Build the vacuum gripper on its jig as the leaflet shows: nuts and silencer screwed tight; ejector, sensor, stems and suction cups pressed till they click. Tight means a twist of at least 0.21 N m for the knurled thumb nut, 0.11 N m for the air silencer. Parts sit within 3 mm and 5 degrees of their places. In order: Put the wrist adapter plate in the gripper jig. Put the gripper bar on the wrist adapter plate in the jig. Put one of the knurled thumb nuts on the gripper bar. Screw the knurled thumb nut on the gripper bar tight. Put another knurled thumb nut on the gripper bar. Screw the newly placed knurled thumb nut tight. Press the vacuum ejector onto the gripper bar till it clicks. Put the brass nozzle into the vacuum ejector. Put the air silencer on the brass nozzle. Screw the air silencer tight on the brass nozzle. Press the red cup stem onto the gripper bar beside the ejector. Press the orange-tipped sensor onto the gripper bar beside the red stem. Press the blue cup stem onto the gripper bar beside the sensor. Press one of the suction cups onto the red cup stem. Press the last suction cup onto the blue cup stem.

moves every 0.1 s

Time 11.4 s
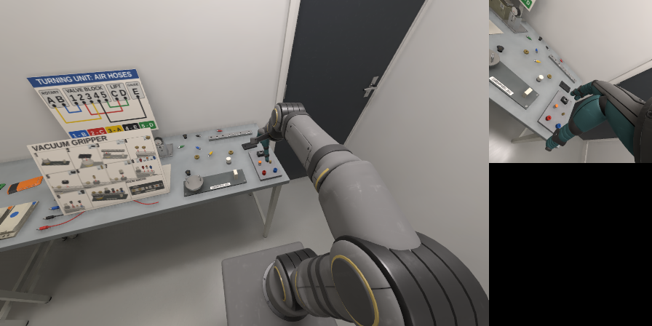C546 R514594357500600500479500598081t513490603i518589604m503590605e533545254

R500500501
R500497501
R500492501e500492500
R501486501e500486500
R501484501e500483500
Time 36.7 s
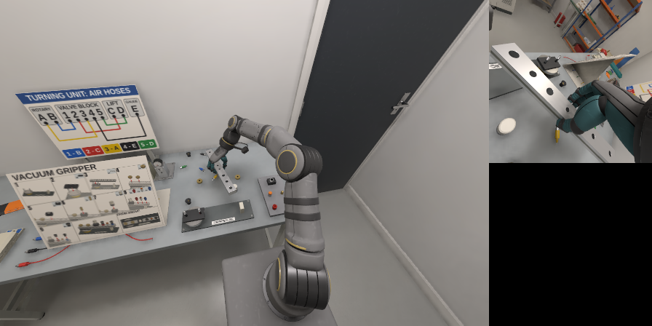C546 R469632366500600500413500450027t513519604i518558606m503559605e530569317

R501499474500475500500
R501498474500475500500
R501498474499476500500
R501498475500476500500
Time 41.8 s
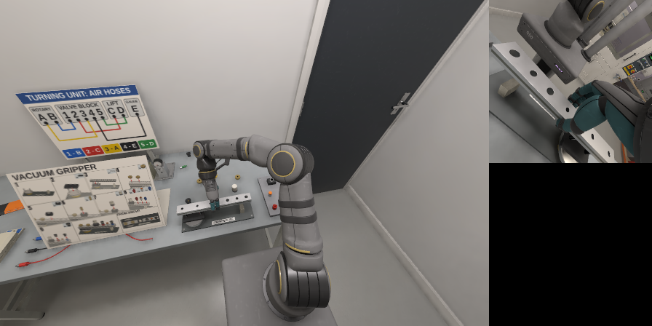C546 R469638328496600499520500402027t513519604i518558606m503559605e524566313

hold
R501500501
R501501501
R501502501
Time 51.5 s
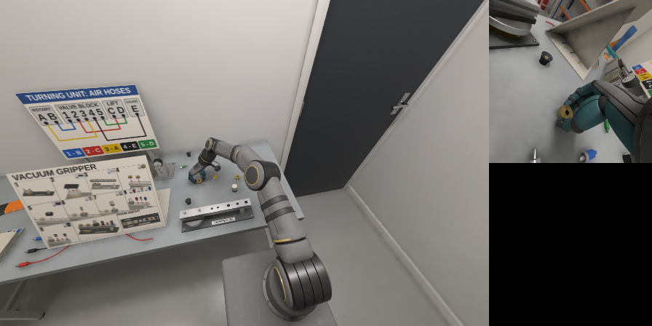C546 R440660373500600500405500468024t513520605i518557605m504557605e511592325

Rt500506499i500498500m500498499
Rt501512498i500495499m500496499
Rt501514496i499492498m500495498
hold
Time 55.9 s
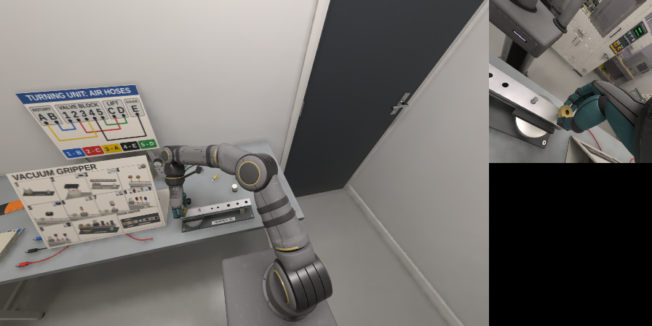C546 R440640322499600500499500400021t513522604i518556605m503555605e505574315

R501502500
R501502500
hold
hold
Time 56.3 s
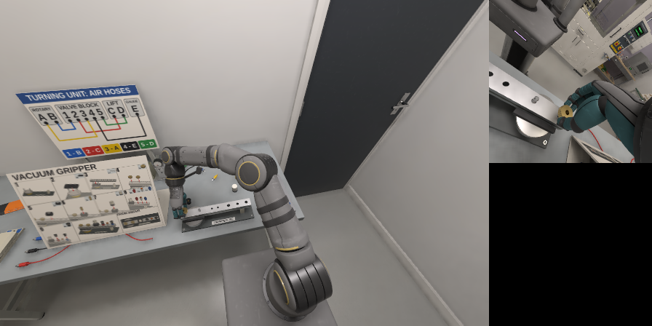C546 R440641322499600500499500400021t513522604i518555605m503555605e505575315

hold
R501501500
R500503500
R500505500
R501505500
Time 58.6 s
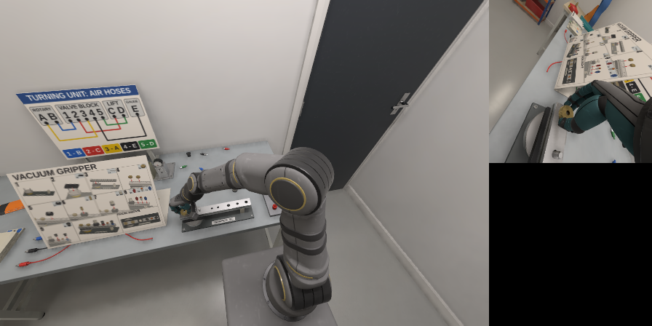C546 R439643322501600501402501521021t511522604i517555605m504556606e519549288

R500500500500538500500
R500500499500534500500
R500500499500531500500t504514497i500493498m500493498
R500500499500530500500e485499474
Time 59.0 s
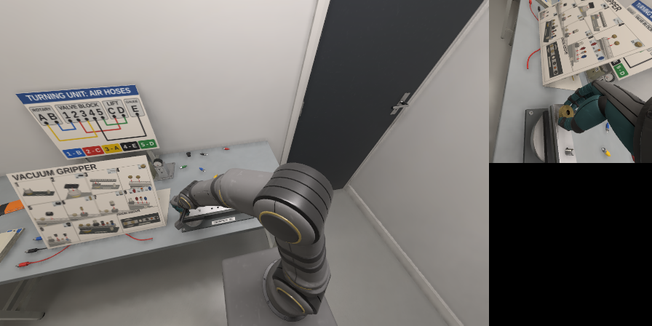C546 R439643322501600500418501557021t511523604i518556605m503556606e514547277

R499500500501531500500
R499500500501538499500
R499500501501546499500
R499499501502555499500
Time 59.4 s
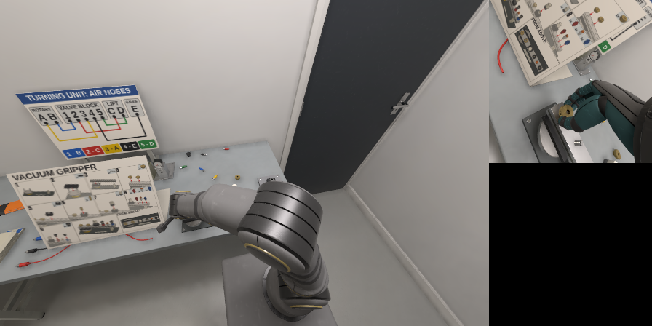C546 R439643322501600498449502586020t512523604i518556605m503556606e509548270

R499499502502561499500t504512496i499491497m500492497
R499499501502564499500
R499499501502566499500
R500499501501566499500
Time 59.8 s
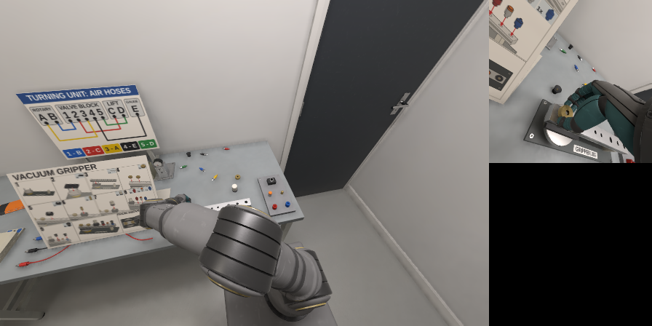C546 R439643323501600499518501598020t513522604i518555605m503555605e497553265

R500499500501567499500t503514496i499493498m501495498
R501499500500567499500
R501499500500566499500
R500499500500551499500
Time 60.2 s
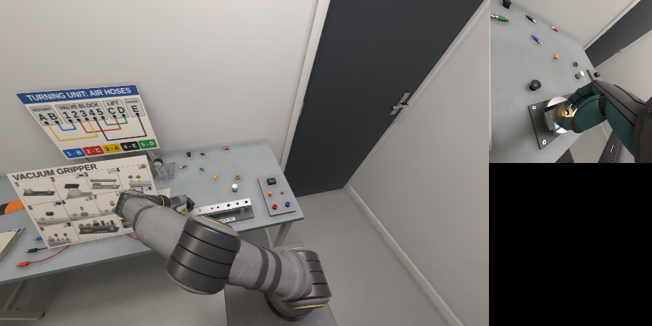C546 R439643323500600499580501560021t514522604i517556605m503555605e483564267

R500499500500531499500
hold
hold
R500499500
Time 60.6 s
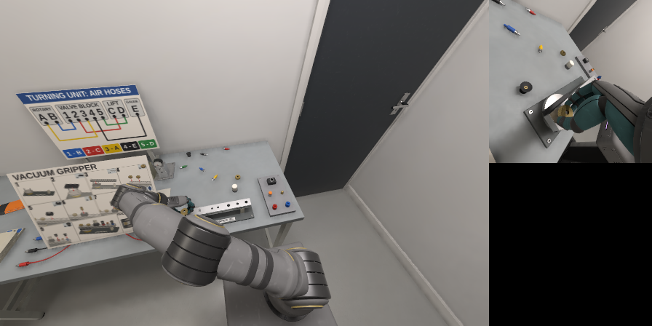C546 R439643323500600499590500544021t514522604i517556605m503555605e479569269

Rt501514496i500492498
R500499500500499500500t500509498i500495499m500496499
R501498500501498500500t500502500i500499500m500499500
R501498500501495501500t500499500i500501500m500501500
R501498500501489501500t500499500i500501500m500501500
R501499500501479500500t500498500i500502500m500502500
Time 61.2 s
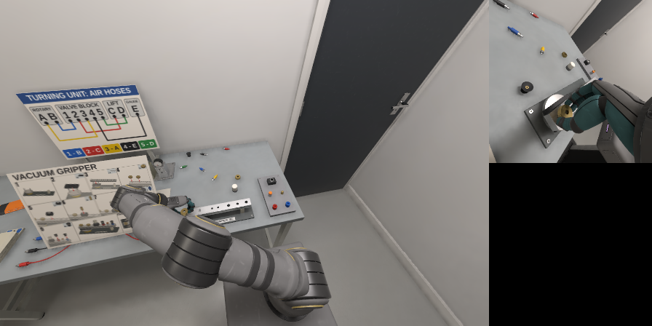C546 R439642323500600499587500549024t514521604i518558605m503557606e480568268

R501499501500462500500t500497500i499502500m500502500
R500499501500445500500t500494500i500505500m500507500
R500499500500434500500t499495500i500504500
R500499499500429500500t499497500m501504499
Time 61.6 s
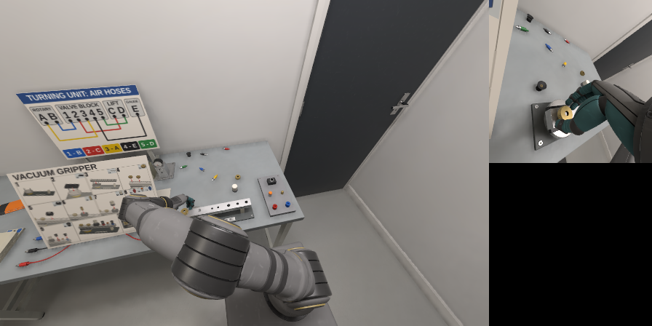C546 R439642323500600500552500585034t514516605i517562605m503563606e488559265

R500500499500428500500
R500500499500428500500
R501500499500431500500
R501500498499435500500
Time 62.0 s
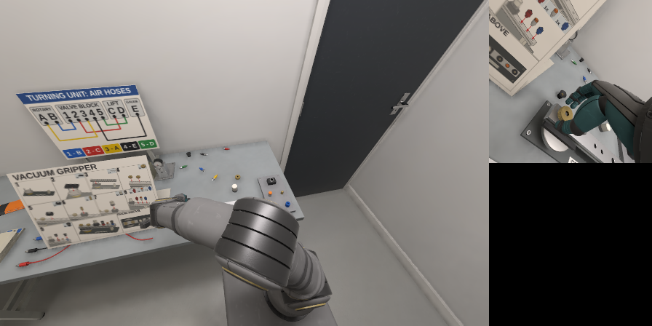C546 R439642323501600500475501597036t513515605i517563605m504564605e503550267

R501500499499445501500
R501499501500457501500
R501498502500466502500
R501498502500470501500
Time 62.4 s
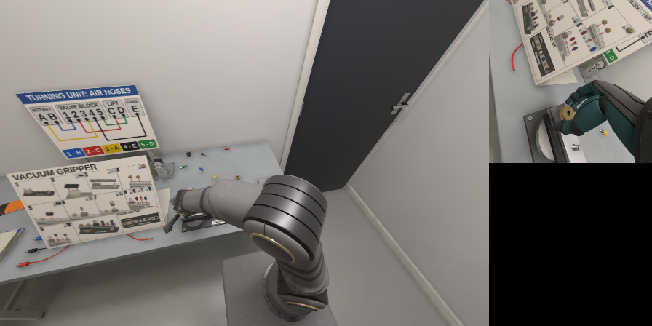C546 R439643322501600499428501569036t513515605i517563605m504564605e511547273

R501499502500470501500
R501499502500469500500e515502528
R500499501500466501500
R500498500500464501500
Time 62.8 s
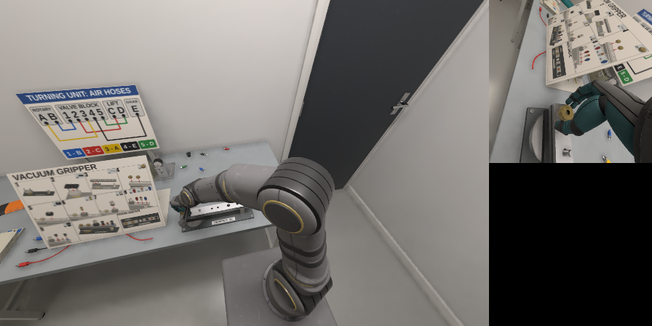C546 R439643322502600500409501541036t513515605i517563605m504564605e516548281

R500498500499461501500e512508532
R500498500499452501500
R499498500499441501500
R500499501499433501500
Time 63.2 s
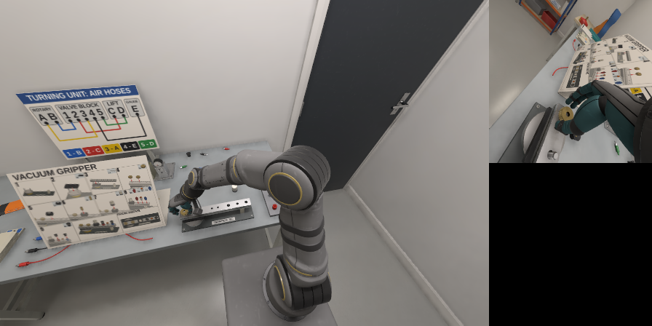C546 R439642322501600500400501492036t513515605i517563605m504564605e520551293

R502499502499429501500
R503500502499428500500
R504501502500427500500
R503502502500427500500
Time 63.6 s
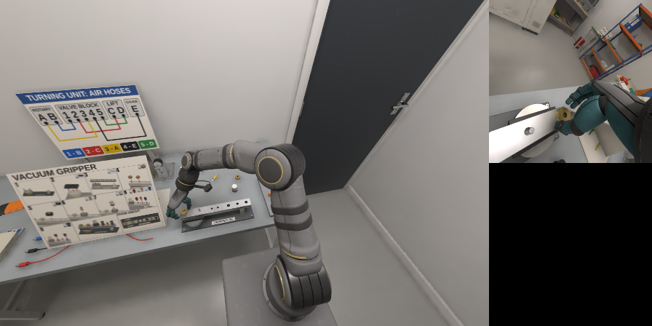C546 R439642322499600500437499423036t513515605i517563605m504564605e515563309

R503502502500431499500t500504500i500497500m500498500
R503502502500449499500t500506500i500495500m500496500
R502501501501469498500i500495500m500496500
Rt499500500i500495500m500496500
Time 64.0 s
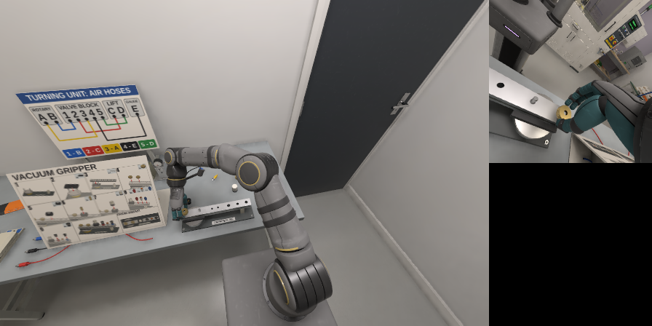C546 R439642322499600499494499400028t513519605i517559605m504561605e505574314

R501500500501495499500t499499500i500495500m500496500
R501500500i500495500m500496500
Ri500494500m500496500
Ri500499500m500496501
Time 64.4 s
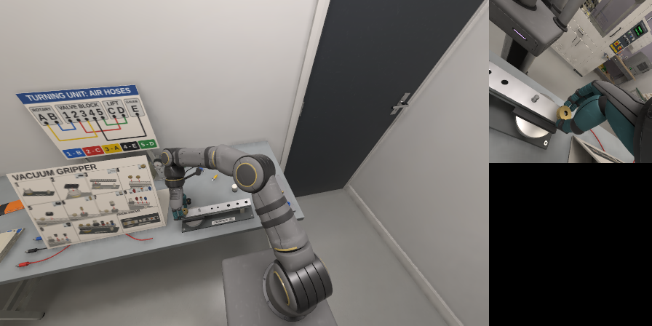C546 R439642322500600500499500400025t513517605i517555606m504556605e504575314

Rm500496500
Ri500500499m500495500
Rt500505499i500495499m500499499
Rt501509498i500492498m500498499
Rt501512497i500490497m500497498
R501500501500511500500t500509499i500492498
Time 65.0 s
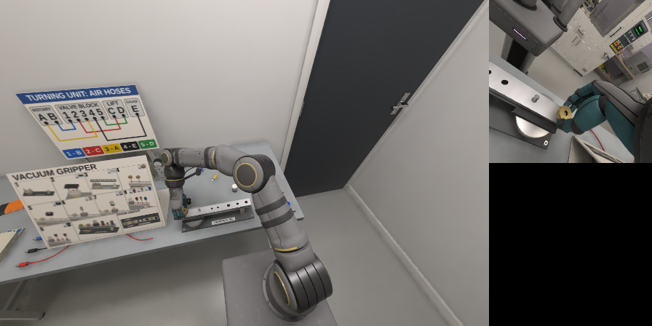C546 R439642322500600500499500400022t513519604i518554606m504554605e504575314

R501500500500532500500t500507499m500497499
R501499500500551500500e531468488
R500499500500563500500t501509498i499492498
R500499500499568501500t502510498i499492498
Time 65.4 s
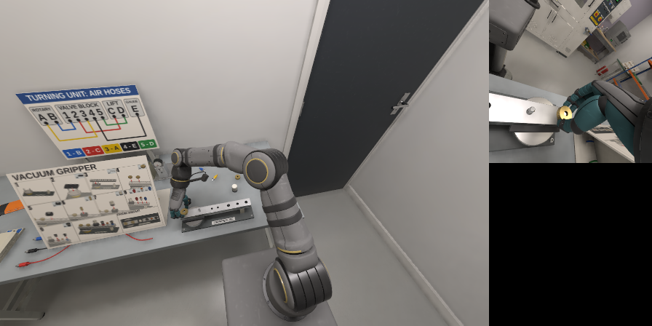C546 R439642322500600500457501410022t511519604i518553606m504553605e512567312

R500500500499569501500t503512498i499491498m500497499
R501500501500570501500
R501500501500569500500
R501500501500566500500
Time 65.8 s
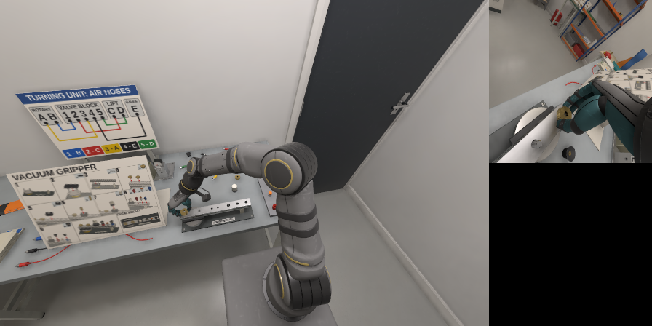C546 R438642322500600500406500466021t511519605i518552606m503553605e519555299

R501500500500561500500
R502501500500556500500
R502500500500548500500
R501500499500539501500
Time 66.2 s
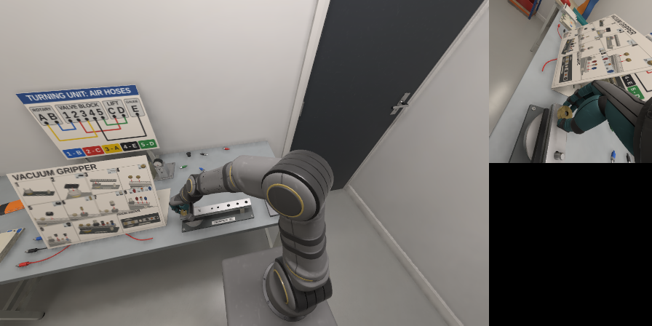C546 R439642323501600500405501531021t511520605i518554606m503554605e517548284

R501500499500532501500
R501500499500529501500t504510497i499490496m500496498
R501500499500528500500e486499475
R501500499500531499500
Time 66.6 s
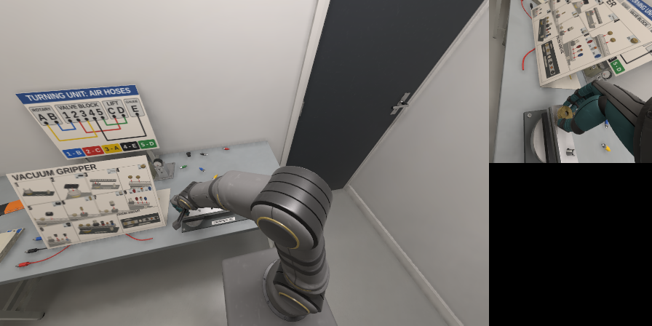C546 R439642322500600499421500561021t511521604i518554606m503554605e513547274

R501500500501535499500
R500499500501539499500t505509498m501494498
R500499501502546499500
R500499501502555499500
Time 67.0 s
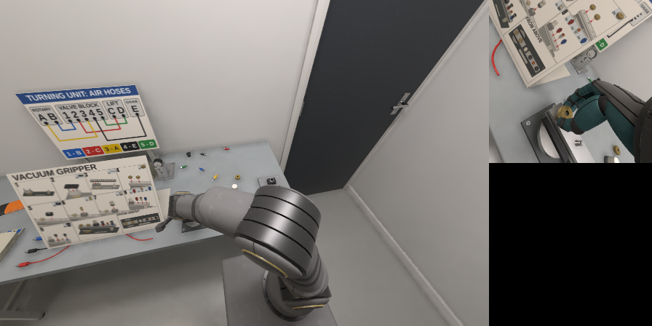C546 R439643323500600498453501588021t513521604i518554606m503555605e507548268

R500499500502563499500
R500499500502567500500
R501499499501569500500
R501499499501569499500
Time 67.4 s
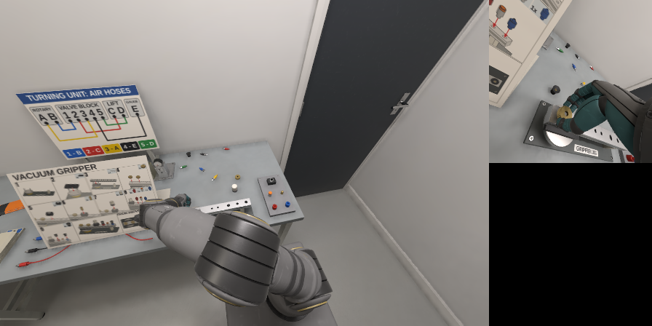C546 R439643323499600500522500597021t513520604i518553605m504553605e494555263

R500499499500569499500m500496499
R500499498500568499500
R500500498500555499500
R500500498499534499500
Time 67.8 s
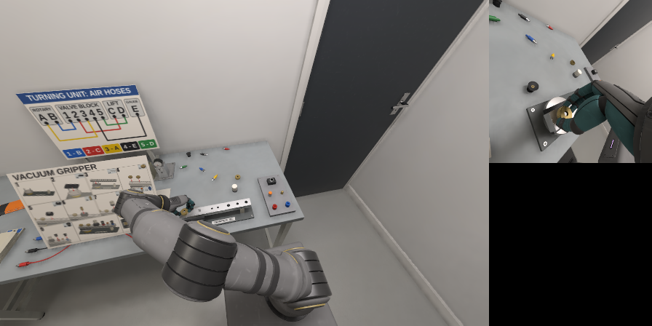C546 R439643323500600500583500556021t513520604i518553605m503554605e481567266

hold
R499499499499505500500
hold
R499499499
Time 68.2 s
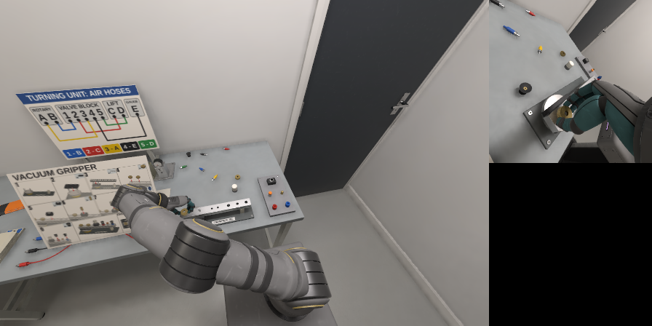C546 R439643323500600500590500544021t514520604i518554605m503554605e478569267

R499499499500499500500t501507499i499493498m500497499
R499499499500498500500t500502500i500498500m500499500
R499499499500495500500t500499500i500501500m500501500
R500500499500489499500t500498500i500501500m500501500
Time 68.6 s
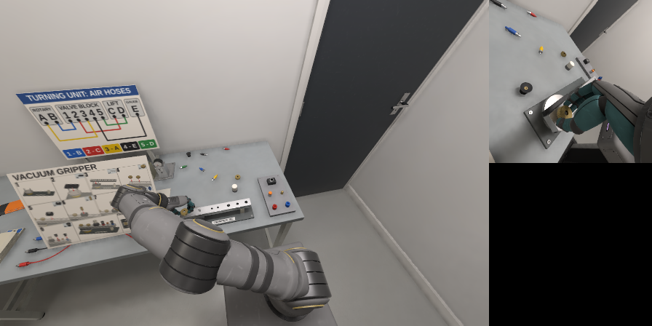C546 R439642323499600500589501546024t513519604i518556606m503555606e479569267

R500500500500480499500t500498500i500501500m500502500
R500499500500463500500t500497500i500501500m500502500
R500499500500446500500t500494500i500507499m500508499
R500499500500434500500t500496500i499509499m500508499
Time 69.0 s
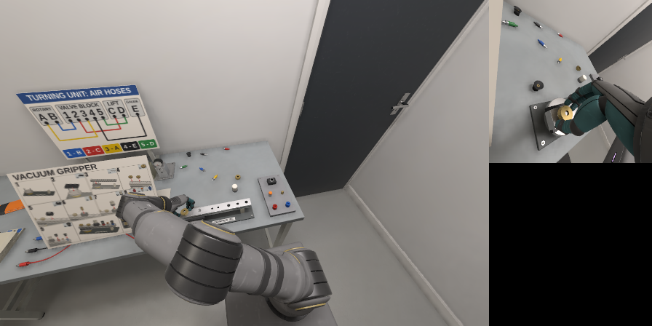C546 R439642323500600500562500579033t513515604i518560606m503561605e484563264

R500499499500429500500t500499500i499506499m500505500
R500500499500428500500i500502500
R500500499500428500500i500499500
R500500498500429500500t499500500
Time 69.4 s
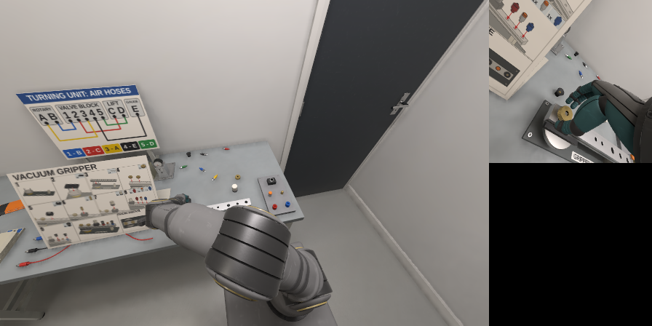C546 R439643323500600499486501599036t513515604i518564605m503564605e499552264

R501500498500432500500
R501500499500443501500
R501499501500456501500
R501498502500466501500
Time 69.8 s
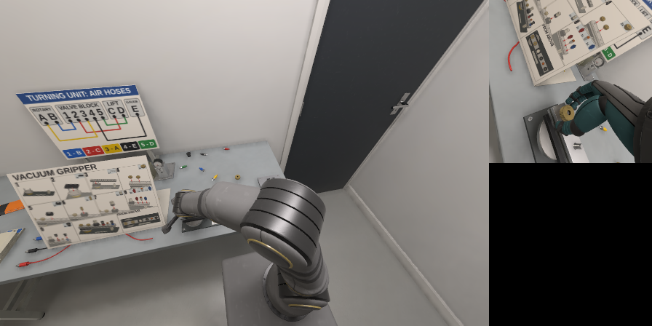C546 R439643322501600499431501572036t513515604i518564605m503564605e510548271

R501498502500470501500
R501498502500471501500
R501499502500470500500e514502527
R500499501500467500500
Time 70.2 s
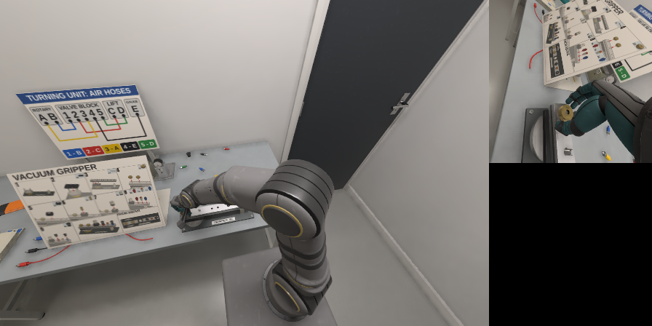C546 R439643322501600500411501546036t512515604i518564605m503564605e515547279

R499499500499465501500
R499498500499462502500e511508532
R500498500499453502500
R500498500499442501500
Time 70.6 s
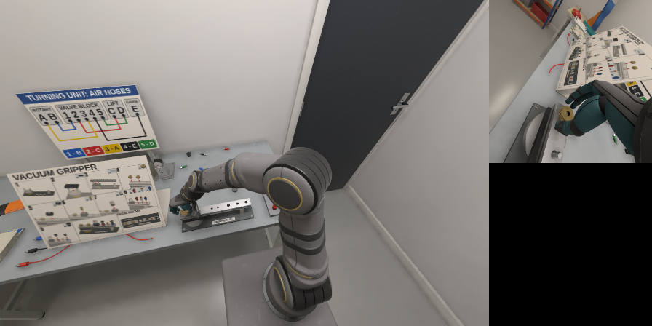C546 R439643322501600500400501502036t512515604i518564605m503564605e519550289

R500498501500433501500
R502499502500429501500
R503500502500427500500
R503501502500427500500
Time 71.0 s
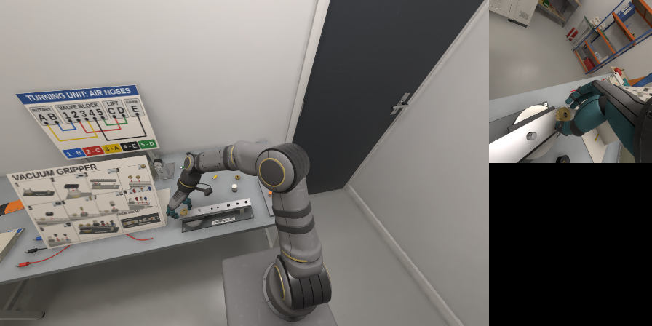C546 R439642322499600500428500431036t512515604i518564605m503564605e517559304

R503502502500427499500
R503502502500430499500t500502500i500498500m500497500
R503502502500447498500t500505500i500495500m500495500
R502501501500467498500m500495500
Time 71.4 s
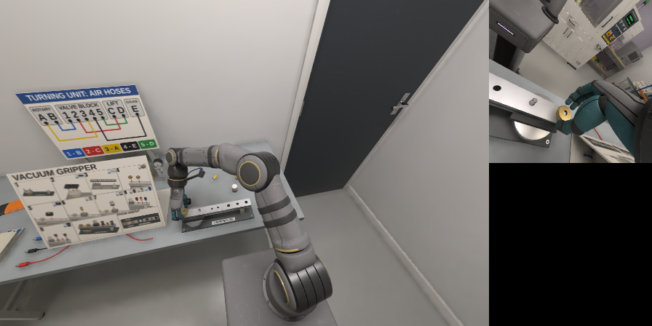C546 R439642322499600499491499400030t513518604i518560605m503560605e506572313

Rt500504500i500495500m500495500
Rt500504500i500496500m500495500
Rt500499500i500496500m500494500
Ri500495500m500494500
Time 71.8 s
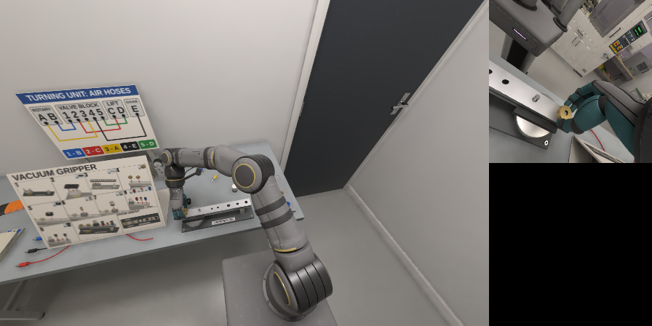C546 R439642322500600499499499400024t513518605i518556605m503554606e503575314

Ri500497500m500494500
Rt500505499i500499499m500500499
Rt501511499i500497499m500500499
Rt501514497i500495498m501498498
Rt500510498i500495499
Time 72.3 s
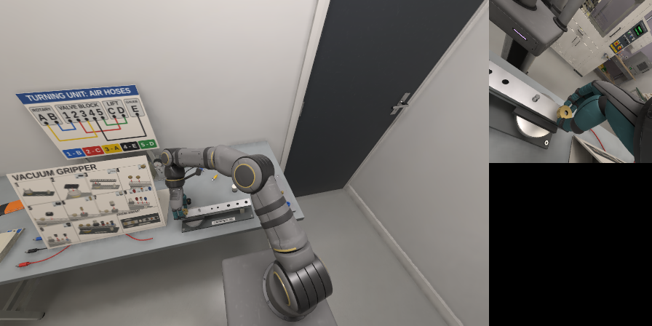C546 R439643322500600500499500400021t513521604i518555605m503554605e503575314

Rt500507499i499496499
R501499500500509500500m500497499
R501500500500529500500
R501500500500549501500i500496499
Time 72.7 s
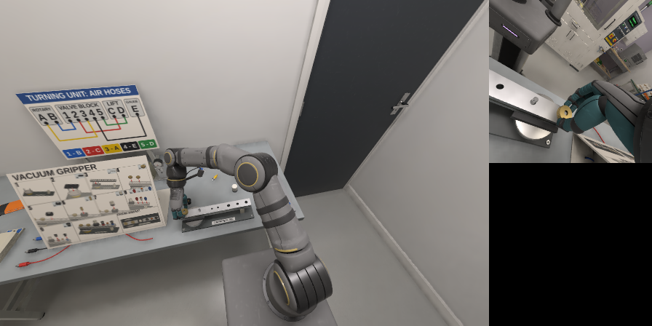C546 R439643322500600500483500401022t512520605i518555605m503554605e505573314

R500499500500563501500
R500499500500568500500
R500499500500569500500
R500500500500568500500t502510498
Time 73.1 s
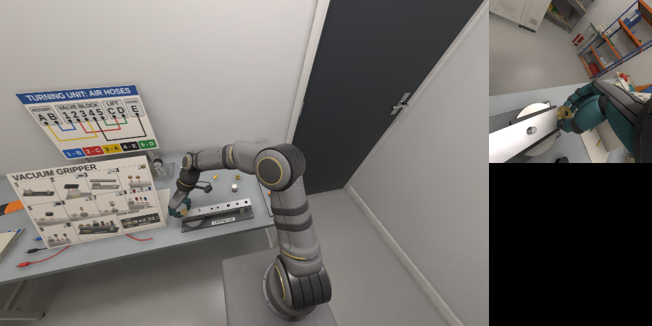C546 R439643322501600500420500440022t512519605i518554605m503553605e516561306

R500500500500568501500t502511497i499496499
R501500500500566501500t503512497m500497499
R501500500500562500500i500495499
R501500500500557500500
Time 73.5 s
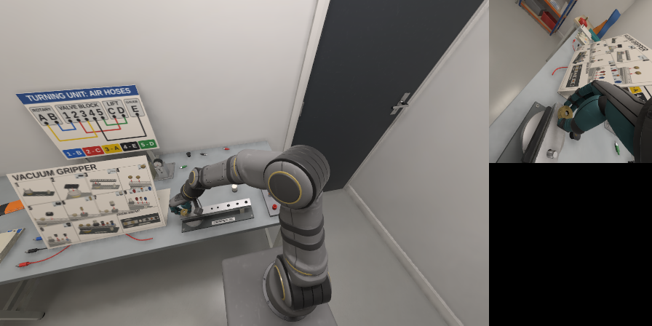C546 R439643322501600499400501509021t511521604i518555605m503554605e519551292

R500500500500548500500t503510498
R500499500501539501500
R500499499501532501500
R500499499501528501500
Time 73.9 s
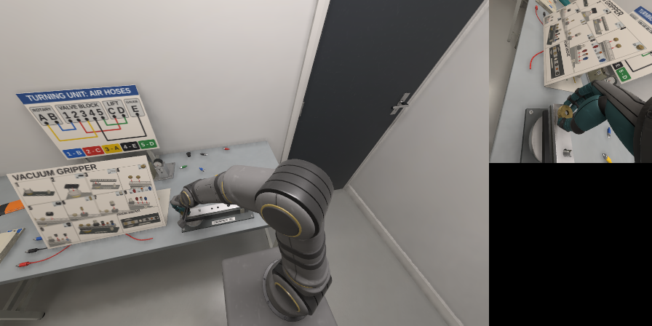C546 R439643323500600500414500552021t512521604i518555605m503555606e515547279

R500500499500527500500e486500475
R500500499500530499500
R500500500500534499500t504508498i499493498m501494498
R499499501501536499500
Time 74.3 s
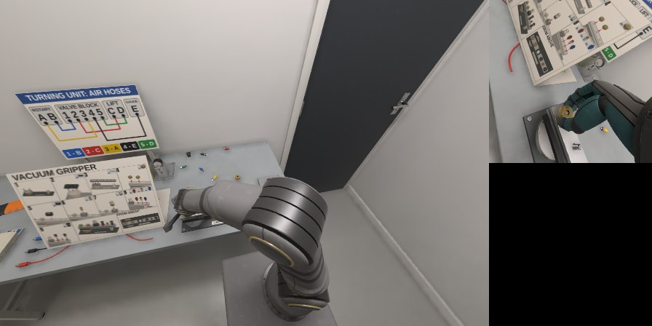C546 R439643322500600498437501577021t512522604i518556605m503556606e510547271

R499499501502541499500
R500499501502550499500
R500499501502559499500
R500499501502566499500
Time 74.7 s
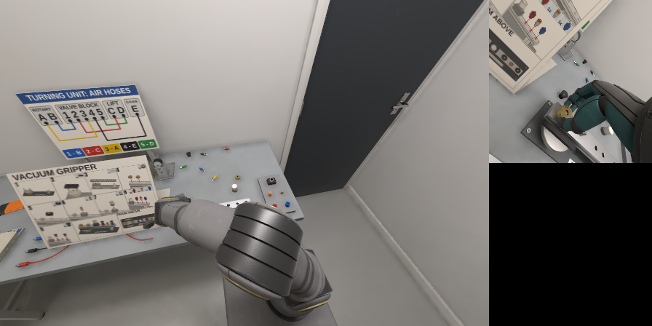C546 R439643323499600499488501599021t513521604i518555605m504554605e502550264

R500499500501568499500
R500499500501569499500
R500499499500569499500
R500499499500568498500
